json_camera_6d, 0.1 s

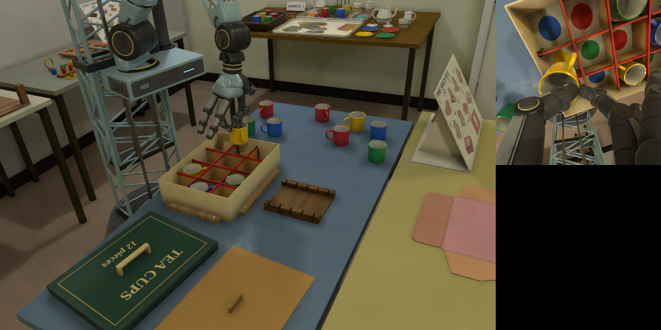R -53 -130 1378, -3 89 45, -76 26 -59, 0, tips 0 -11 175, 30 108 170, 0 8 178, -30 99 175. Base. Camera 767, -8 -85 -52
{"arm": {"position": [-0.053, -0.130, 1.378], "rotation": [0.644, 0.359, -0.675, -0.764, 0.265, -0.588], "gripper": 0.000, "thumb": [0.000, -0.011, 0.175], "index": [0.030, 0.108, 0.170], "middle": [0.000, 0.008, 0.178], "ring": [-0.030, 0.099, 0.175]}, "base": [0.000, 0.000, 0.000]}

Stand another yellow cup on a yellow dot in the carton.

{"arm": {"position": [-0.051, -0.115, 1.388], "rotation": [0.644, 0.356, -0.677, -0.764, 0.254, -0.593], "gripper": 0.000, "thumb": [0.000, 0.010, 0.164], "index": [0.030, 0.108, 0.170], "middle": [0.000, -0.025, 0.157], "ring": [-0.030, 0.099, 0.175]}, "base": [0.000, 0.000, 0.000]}
